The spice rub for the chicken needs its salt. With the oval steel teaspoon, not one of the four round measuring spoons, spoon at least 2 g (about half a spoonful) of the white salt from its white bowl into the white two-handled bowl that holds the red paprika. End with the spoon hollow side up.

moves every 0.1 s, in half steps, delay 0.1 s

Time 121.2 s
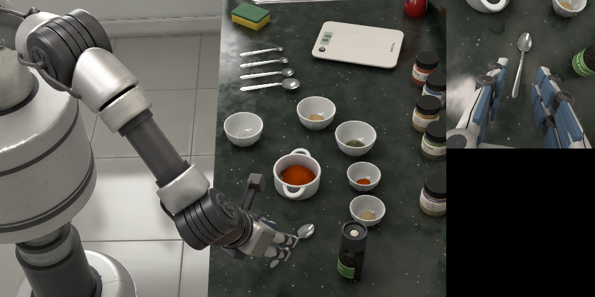C544 R511740437543577547574500433040e435643454

R500498500513500490500
hold
hold
R498500501500500500500
hold
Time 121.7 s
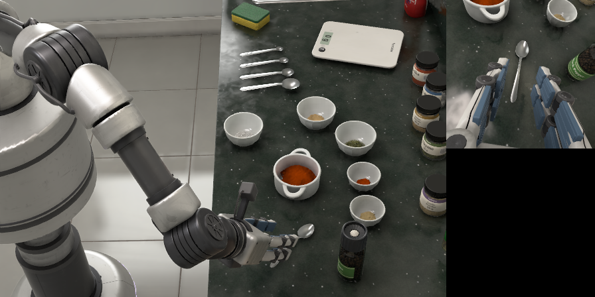C544 R511740437547571552574500433040e433647451

R500500500
R506506506500500500484
R513518513
R517530520
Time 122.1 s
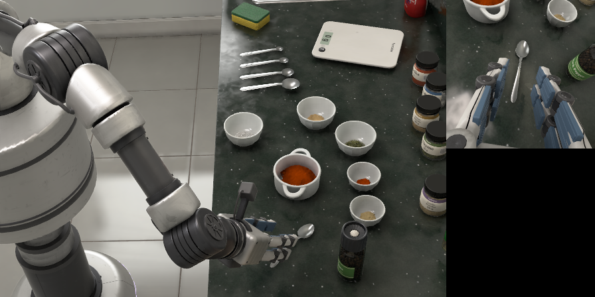C544 R511740437548571552574500433040e433647451

R518540522
R515540517
R509534511
R505524504
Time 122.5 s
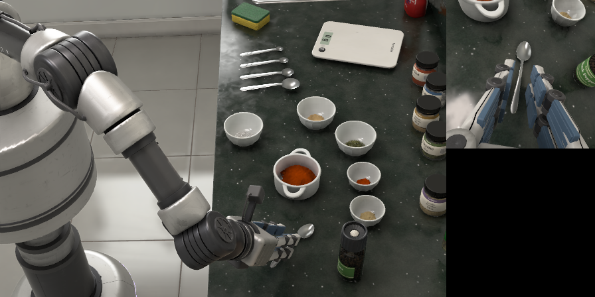C544 R514747441547571553574500433024e436652452

R501516502
R500508500
hold
hold
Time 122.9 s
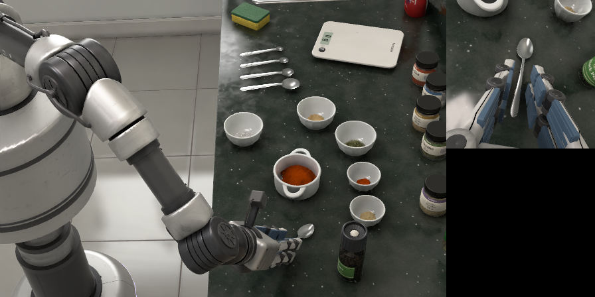C544 R515750441548571552574500433024e436655452

R500500500500500500476
hold
hold
hold
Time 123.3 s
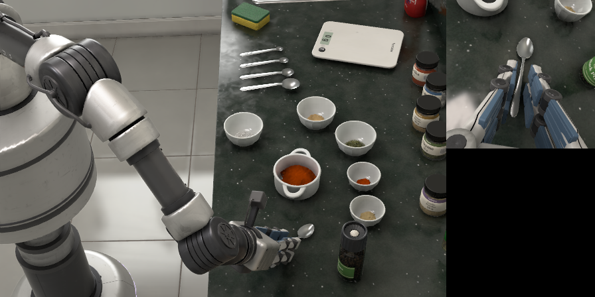C544 R515750441548571552574500433014e436655452

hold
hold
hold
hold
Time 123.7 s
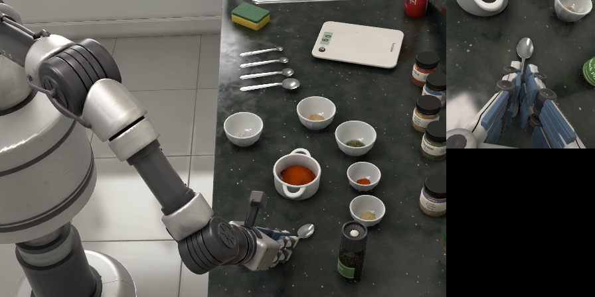C544 R515750441548571552574500433007e436655452

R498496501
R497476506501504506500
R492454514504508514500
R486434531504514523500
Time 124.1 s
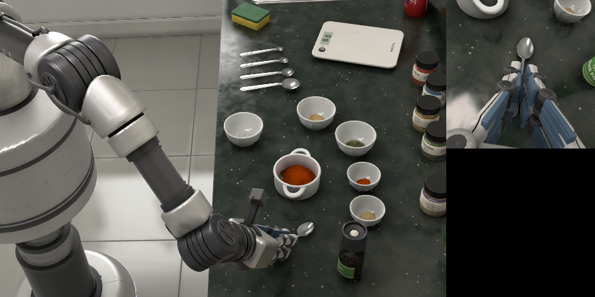C544 R514746442546572552572503431007e436650454

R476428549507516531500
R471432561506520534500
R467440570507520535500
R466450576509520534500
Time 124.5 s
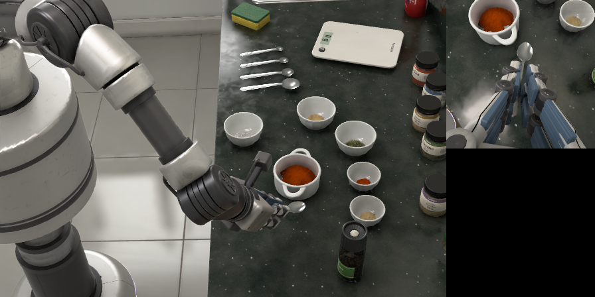C544 R510735451538578549562518423009e436636459

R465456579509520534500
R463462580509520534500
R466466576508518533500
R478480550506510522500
